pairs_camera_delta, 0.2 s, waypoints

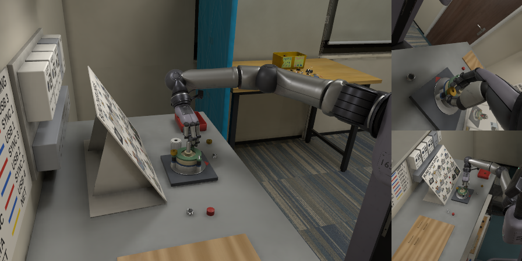R -12 35 1013, 1 94 33, 38 30 -87, 17, tips 13 23 104, 20 53 105, 5 53 105, -8 34 55. Base. Camera 546, 4 -90 -43

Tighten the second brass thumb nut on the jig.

position x=+0 y=+0 z=+0 rotation rx=-0.2 ry=+3.6 rz=+1.7 grip=-6 thumb thumb_x=+0 thumb_y=+2 thumb_z=+0 index index_x=+0 index_y=-2 index_z=+0 middle middle_x=+1 middle_y=-2 middle_z=+0 ring ring_x=+0 ring_y=+0 ring_z=+0 | base forward=+0 left=+0 turn_left=+0.0
